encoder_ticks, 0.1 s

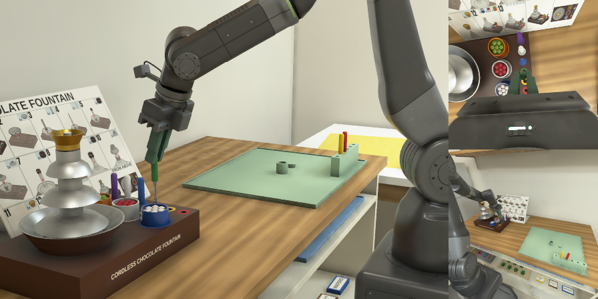R joints -26 29 91 -13 44 37, 577 147 1007, 34 -1 -94, -3 -100 0, 12. Torso joints 441. Base. Camera -85 1093 1296, 46 -86 -23, -88 -47 0
1746,2373,3078,1895,2545,2466,12,441,0,0,2048

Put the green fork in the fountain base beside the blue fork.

1748,2383,3092,1897,2517,2470,8,441,0,0,2048
